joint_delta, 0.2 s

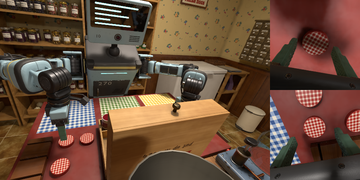R joints 140 47 -96 96 -78 95 -41, 542 -262 77, 0 0 -100, 100 1 0, 76. L joints 133 47 -93 91 -83 93 -45, 566 280 39, 0 -1 -100, 100 1 0, 69. Torso joints 310. Base. Camera 978 -168 468, -83 34 -45, 32 94 11

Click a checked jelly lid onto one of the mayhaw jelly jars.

R502500501500501502500500 L501498476499501480498500 T498 B500500500
